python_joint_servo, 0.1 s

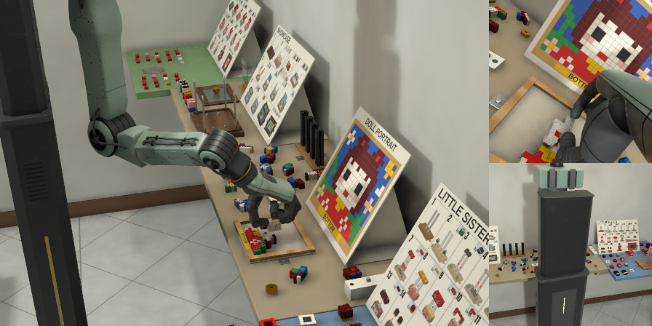R joints 54 -6 109 29 -78 -49, 406 -253 43, 2 2 -100, 100 -7 2, 14, tips 22 33 129, 23 78 131, 8 54 76, -13 51 68. Torso joints 708. Base. Camera -58 -1732 940, 23 87 -43, 96 -28 -5
arm.servo_j([0.937, -0.112, 1.898, 0.513, -1.362, -0.853])
arm.gripper.move(0.014)
arm.move_thumb(0.022, 0.033, 0.129)
arm.move_index(0.023, 0.078, 0.131)
arm.move_middle(0.008, 0.054, 0.076)
arm.move_ring(-0.013, 0.051, 0.068)
torso.move(0.708)
base.move(0.000, 0.000, 0.000)

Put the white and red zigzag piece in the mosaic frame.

arm.servo_j([0.946, -0.116, 1.891, 0.529, -1.349, -0.847])
arm.gripper.move(0.000)
arm.move_thumb(0.022, 0.039, 0.127)
arm.move_index(0.024, 0.071, 0.128)
arm.move_ring(-0.013, 0.050, 0.068)
